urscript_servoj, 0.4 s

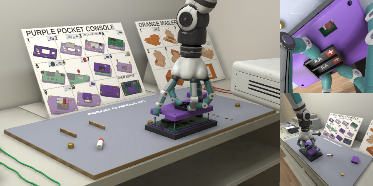R joints -28 20 134 3 25 -170, 382 180 74, -1 2 -100, -96 -27 0, 39, tips 0 -29 132, 94 -31 143, 16 22 132, -15 22 133, -92 -30 144. Torso joints 709. Base. Camera -617 859 424, 86 -45 -25, -46 -89 2
servoj([-0.4918, 0.3502, 2.3474, 0.0508, 0.4396, -2.9716])
rq_move(192)
set_thumb([0.000, -0.029, 0.132])
set_index([0.094, -0.031, 0.143])
set_middle([0.016, 0.022, 0.132])
set_ring([-0.015, 0.022, 0.133])
set_little([-0.092, -0.030, 0.144])
set_torso([0.709])
set_base([0.000, 0.000, 0.0000])

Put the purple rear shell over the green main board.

servoj([-0.4916, 0.3762, 2.3458, 0.0619, 0.4157, -2.9787])
rq_move(216)
set_thumb([0.000, -0.024, 0.129])
set_index([0.092, -0.030, 0.144])
set_middle([0.015, 0.017, 0.130])
set_ring([-0.014, 0.016, 0.130])
set_little([-0.089, -0.029, 0.145])
set_base([0.000, 0.000, -0.0001])
